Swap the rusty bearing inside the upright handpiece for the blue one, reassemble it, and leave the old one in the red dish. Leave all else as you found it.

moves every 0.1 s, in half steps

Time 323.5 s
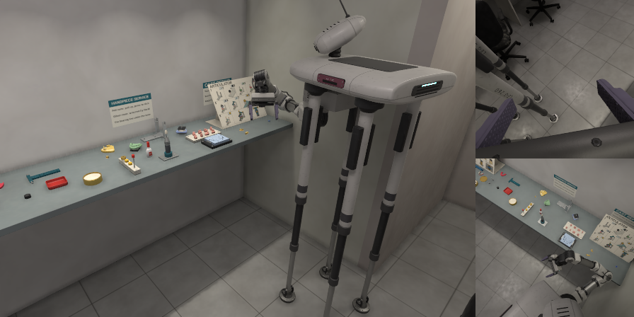C527 R531623601505569428400499493110e568633709

R500500500500500500460
R500500500504500503460
R499502503507498505460
R496504506513496509500
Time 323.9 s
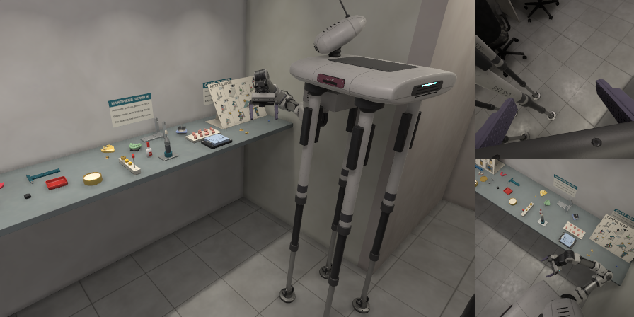C527 R531624602504571430400497492100e568632708

R495504512520494513460
R492504520526494516471
R487506529529492517500
R484506535531492518500
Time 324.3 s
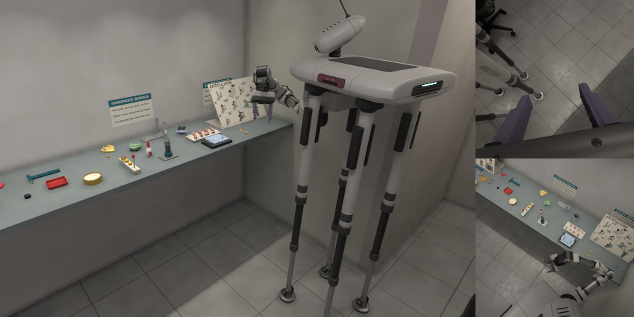C527 R528625606498583444402487485064e566624708

R480508541533490517500
R478508546533490517500
R476506552532490515500
R475506557532490515500
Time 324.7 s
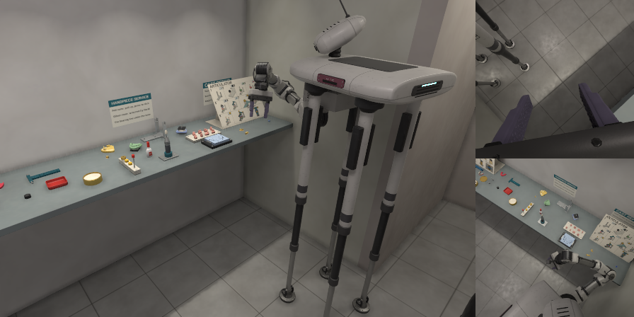C527 R524626617490593465405480474064e567616708

R474506560534490514500e516466501
R473506562534490514500e536446500
R471506563534490514500e545442500
R471506563533488513500e547440497
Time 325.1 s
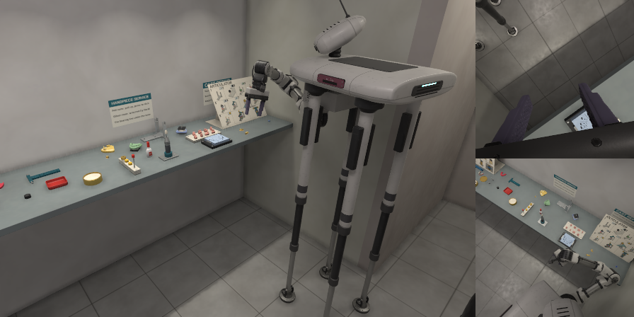C527 R518628630482597487410478462064e573607708

R470504566535488512500e536452496
R470502566535488512500e522468496
R471502563534490510500
R472504561534490510500
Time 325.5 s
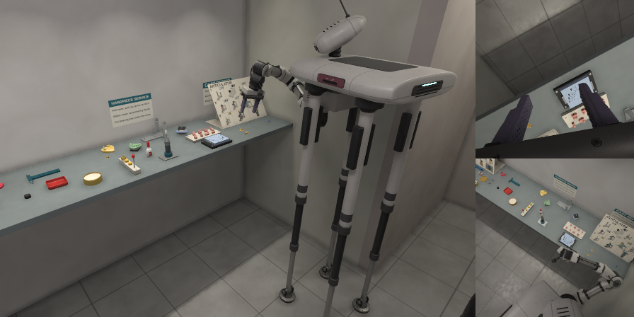C527 R511628643474596510415483450064e579599707

R474502560536490509500
R476500554536488509500
R478500551537490506500
R481500543534492506500
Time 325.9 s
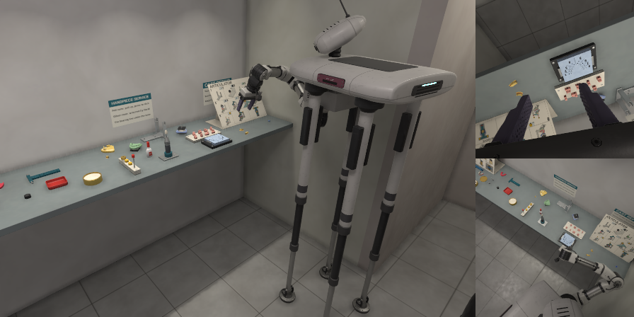C527 R506628655468589532420493440064e580596706

R484500535529492506500
R489498523522492505500
R495498516517496503500
R497500508510498502500
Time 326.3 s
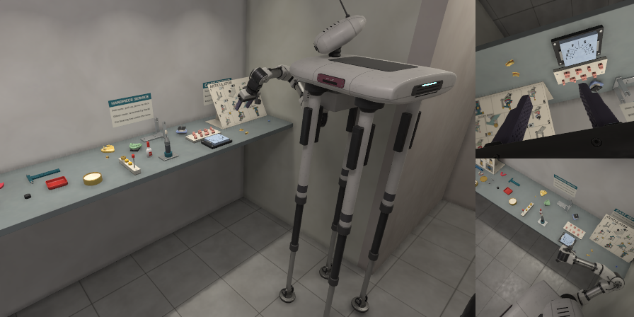C527 R504628659464582544423500436064e581593705

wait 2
R500500500
B500501500
B500504500
B500508500
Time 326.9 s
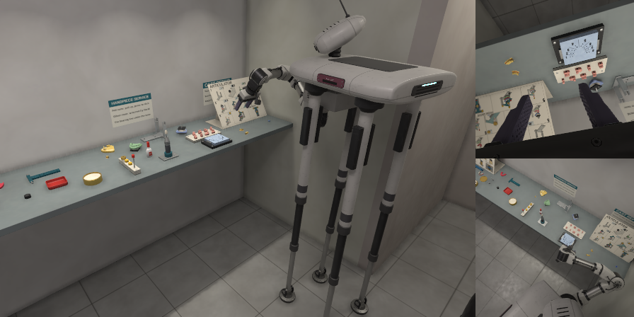C527 R504628659463582544423500436064e581593705

B500512500
B499517500
B499521500
B499524500
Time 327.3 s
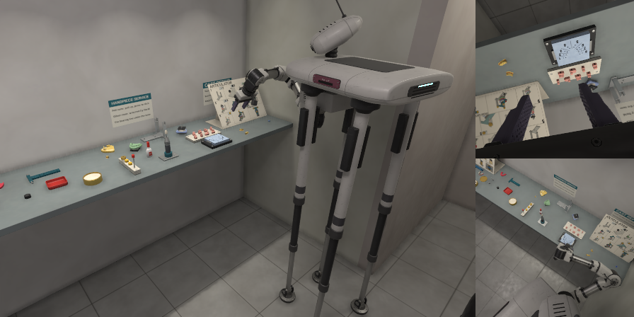C527 R498628656463582544423500436064e575593701

B500527500
B499530499
B499534499
B499536500
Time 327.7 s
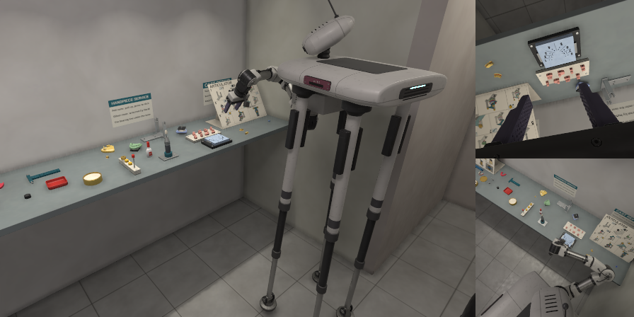C527 R488628649463582544423500436064e565593694

B499539500
B499541500
B499543499
B499544499
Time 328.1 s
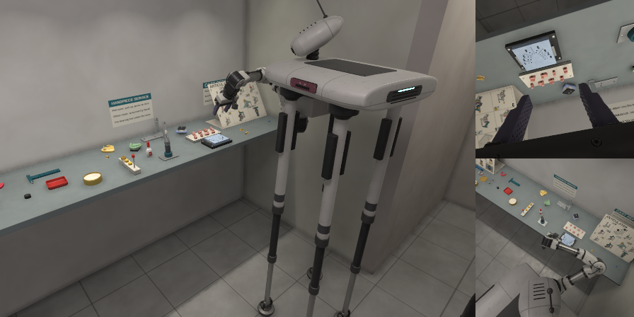C527 R474628639463582544423500436064e551593685

B499544499
B499545500
B499546500
B499546500
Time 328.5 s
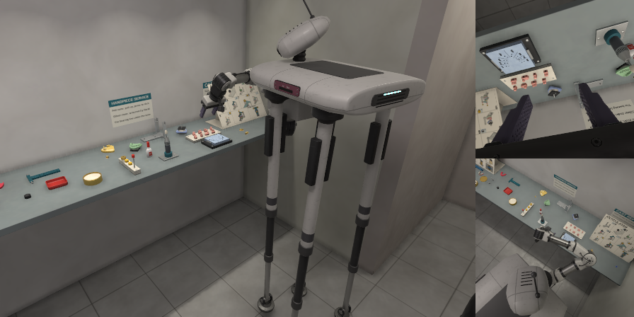C527 R458628629463582544423500436064e535593674

B499545500
B498544500
B498543499
B499541499
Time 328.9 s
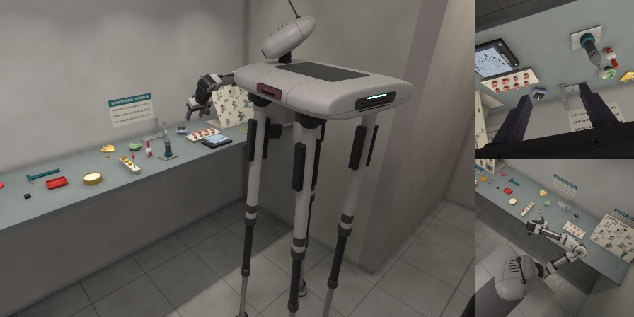C527 R442628619463582544423500436064e519593664

B499539500
B499537500
B499535500
B500532499
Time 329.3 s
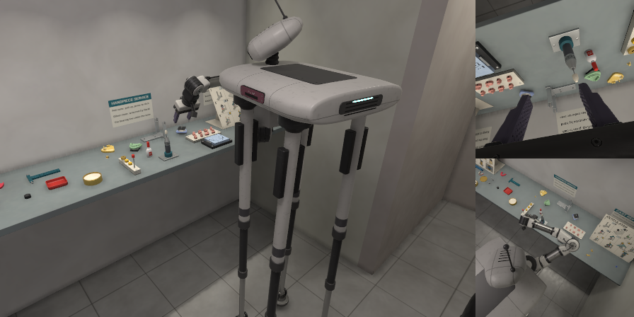C527 R429628610463582544423500436064e506593655

B500529500
B499525500
B499521500
B499517499
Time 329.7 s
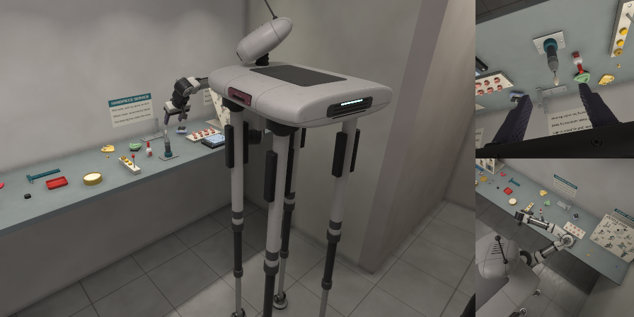C527 R420628604464582544423500436064e497593650

B500514500
B500510500
B500506500
hold
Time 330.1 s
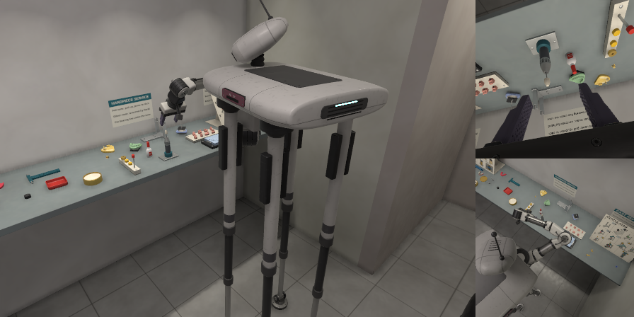C527 R416628602464582544423500436064e493593647

hold
hold
hold
R498500501500496500500
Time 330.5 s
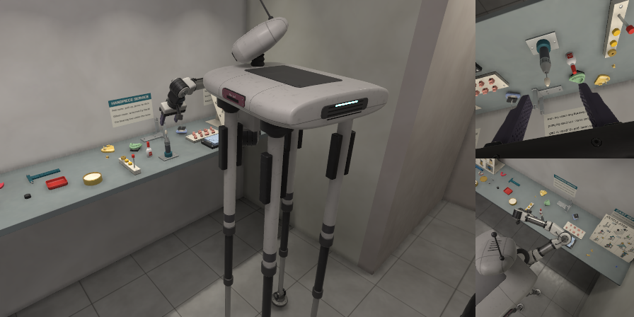C527 R416628602463582544423500436064e493593647

R499500503501490502500
R499502512502484504500
R498506523503478505500
R496512538503474505500
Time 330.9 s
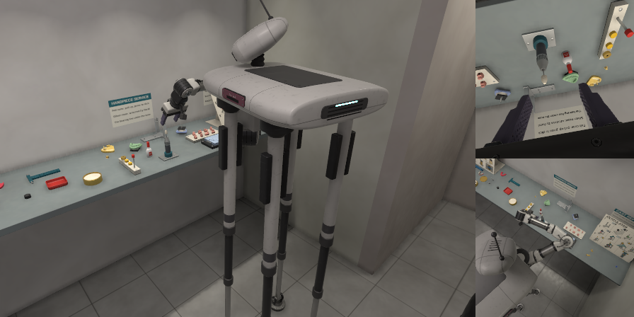C527 R415629606456580540432499427064e498597650

R493518550504470507500
R493524557504468509500
R492526555506470508500e574572515
R492528542506474508500e561558506
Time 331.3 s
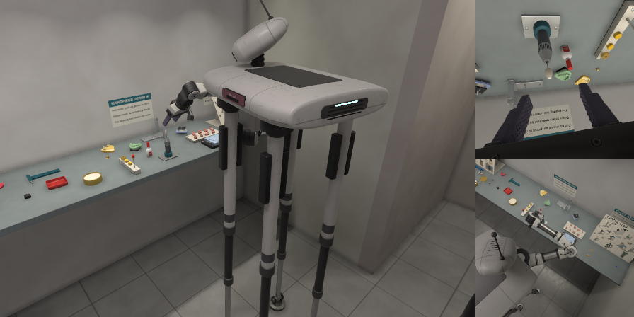C527 R414634617444576532450499414064e513613654

R491526527506480508500e541550502
R492520515504486504500e526536503
R493514508504490503500
hold
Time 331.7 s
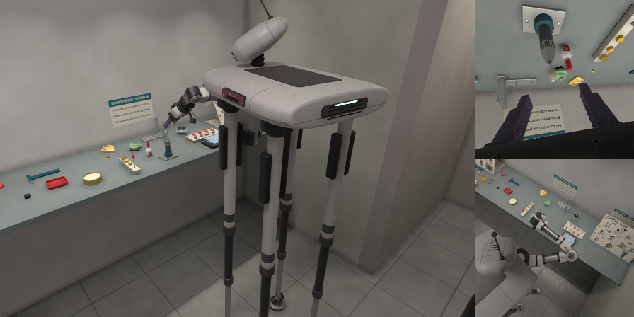C527 R412638620438573528458500409064e519620655

hold
R499500498
hold
R500502500500500500466
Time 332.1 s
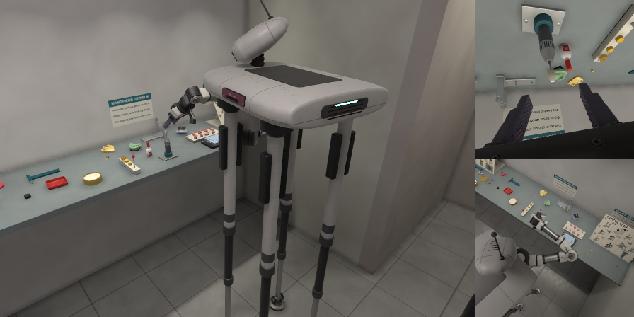C527 R412638620438573528458500409064e519621655

R497512504
R492524506
R486536507
R484542508
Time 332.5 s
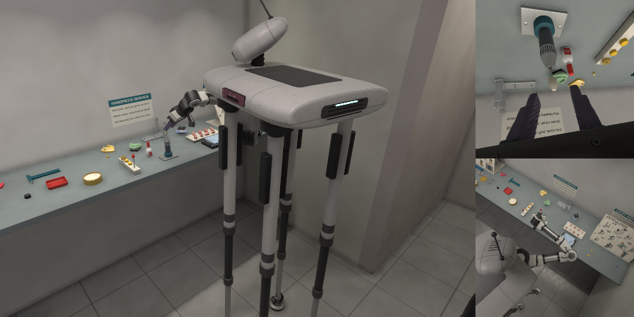C527 R410644622438573528459500409034e519624655

R484542508
R486536507
R489526505
R495518503
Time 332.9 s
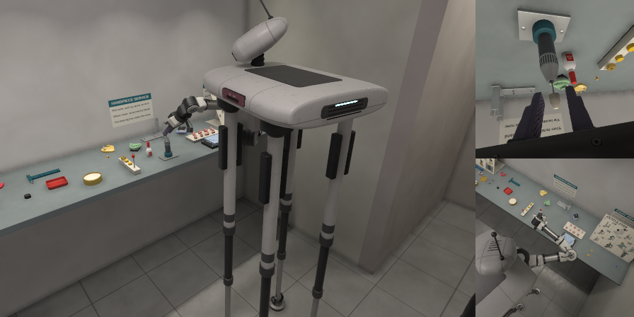C527 R407651623438573529458500409030e517628655

R498510501
hold
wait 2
R501498502500500500470
hold
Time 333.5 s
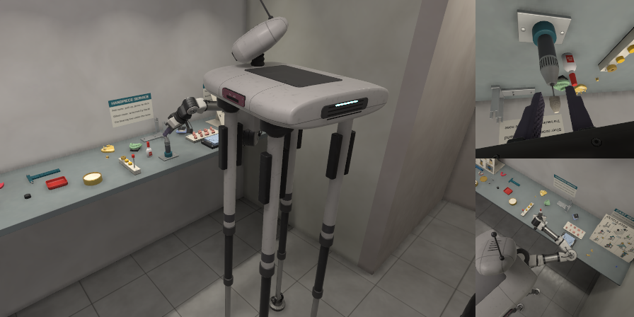C527 R407652623438573528458500409030e517629655

R501500502
hold
hold
hold
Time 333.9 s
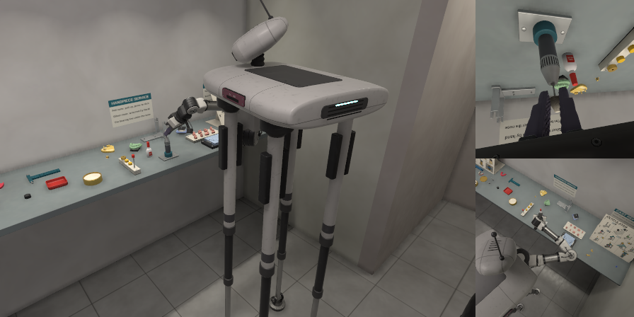C527 R407652623438573529458500409013e518629655

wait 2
R500496500
R500490500e504488503
R500482500
R500470500499500503500
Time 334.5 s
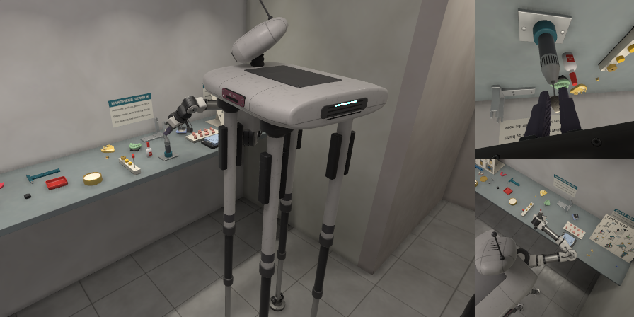C527 R407650623438573528459500409013e518627655

R500474500
R500484500
R500490500
hold
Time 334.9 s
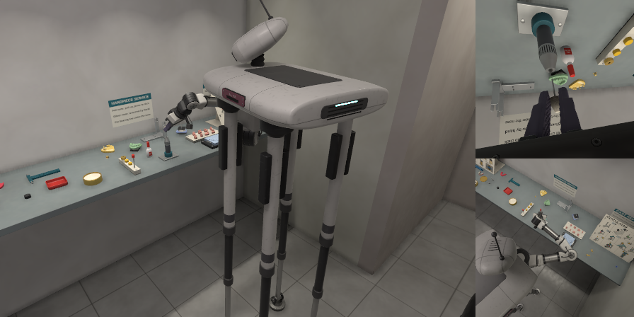C527 R407646623438573528459499409012e517626655

hold
hold
R500490500505494497500
R500482500511488495500
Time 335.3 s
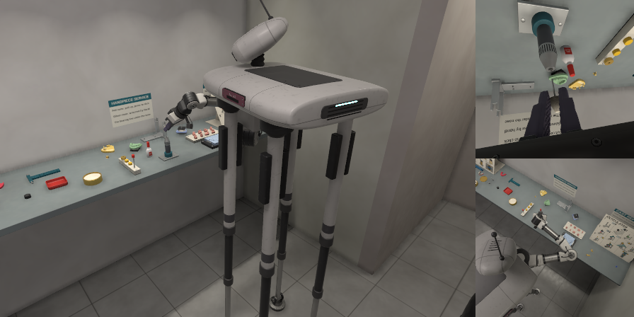C527 R407645623438573528460501408012e517625655

R501482502522476491500
R501488506533464486500
R504494509542454481500e520462495
R506502513548448479500e526464494
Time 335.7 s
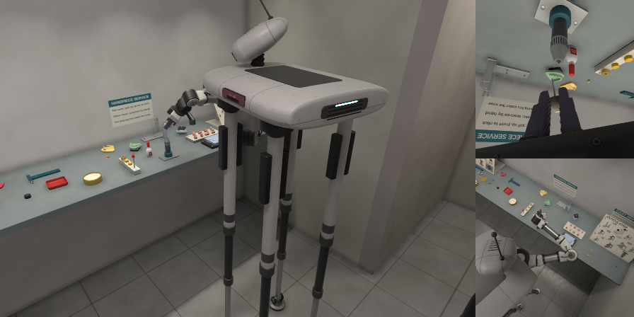C527 R408642624438573529484525404012e519619655

R508510516549446478500e530474494
R511518522549446478500e531480491
R512526523551446477500e533480490
R514532524550444475500e535480489
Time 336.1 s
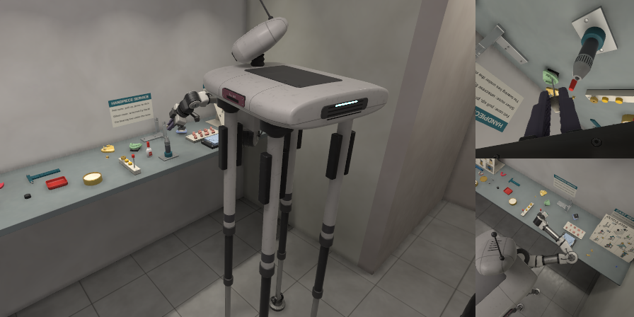C527 R410646629438572531526557422012e526614653

R514538524550444475500e535482489
R515542526550446475500e532480489
R516546528550446475500e530482488
R514548529550446475500e525480488
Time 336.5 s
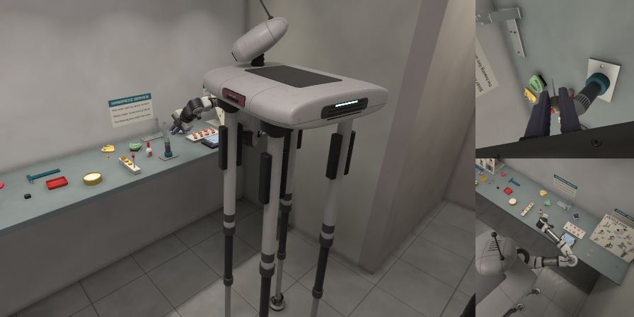C527 R413655634438571533561570464012e533610651

R513550527550446475500e519478488
R515550526550448475500e514472488
R515552526549448473500
R514552524549448473500
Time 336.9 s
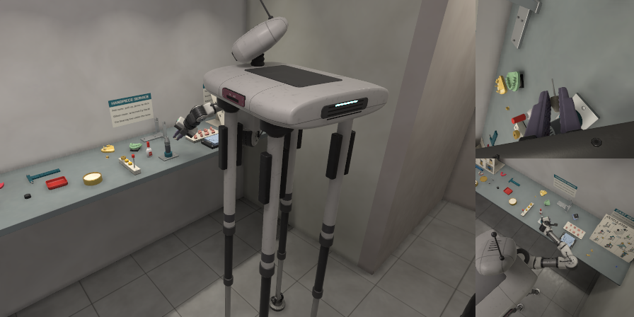C527 R416665640438570535578561516012e536604648

R511550522549448473500
R510546520549448473500e497496499
R508542516549448473500e494500501
R509540513548450474500e488488499
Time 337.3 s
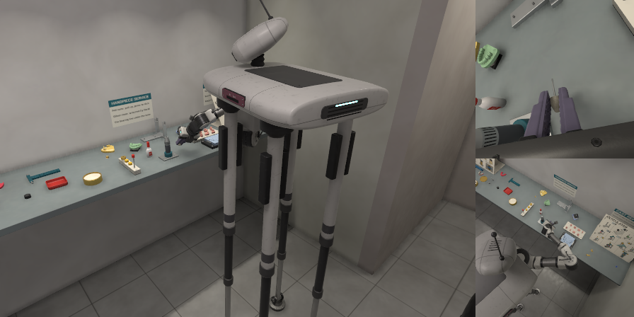C527 R418676644438569537571531563012e535602648

R504530509542456477500e487496502
R502522504535466480500e489506505
R501518502522478487500e491504504
R500516500512488492500e493502504
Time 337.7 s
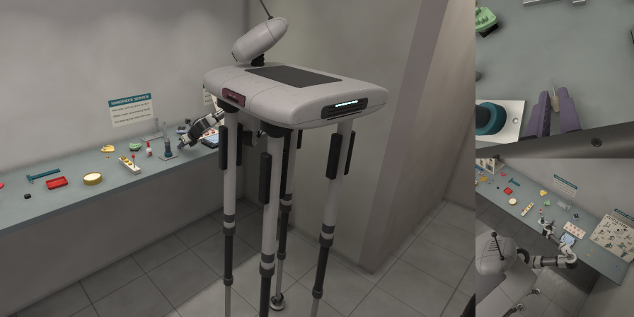C527 R418681646438568538555503584012e533602648

R500516500504494496500
R500516500
R500510500
hold
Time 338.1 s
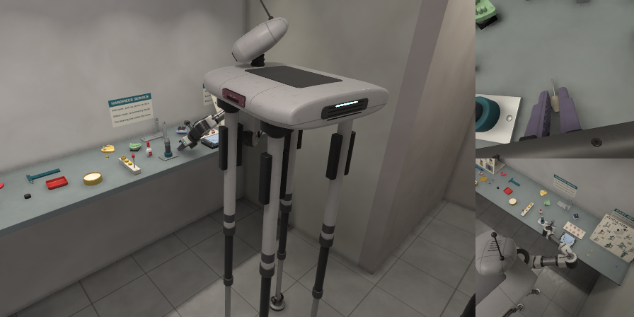C527 R418683646438568538552500585012e532603649

hold
R500504500498500501530
R500502500
hold
R500502500499502498500
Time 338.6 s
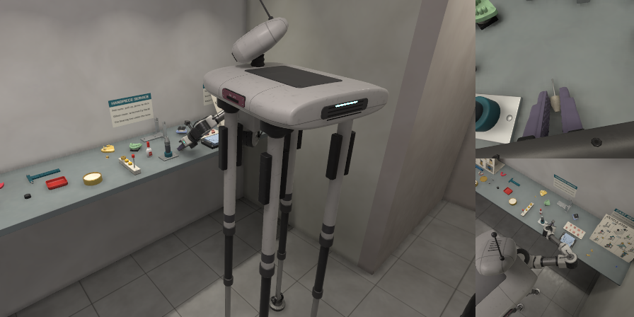C527 R418683646437568538552500585022e533603649

hold
R500498500
R500486500498500501500
R500472500494504501500e515492495
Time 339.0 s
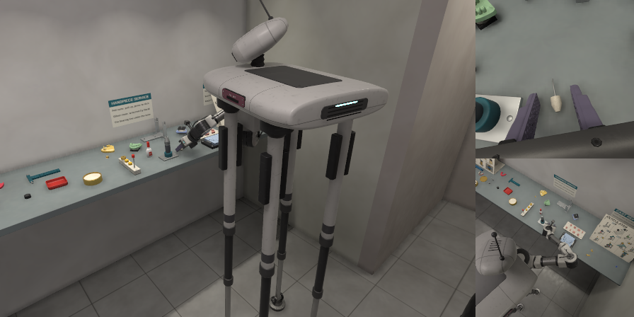C527 R418682646438568538553501585042e532602649

R501470497481518503500e515514499
R500474496467532505500
R496472493456544506500
R494464487452552506500
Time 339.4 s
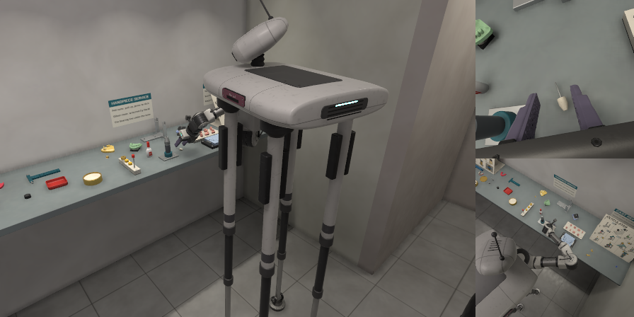C527 R418676645443574535569519570042e534603648

R491456482449558505500
R488454479449560505500
R487452478452562502500
R485452474455564500500e455480504
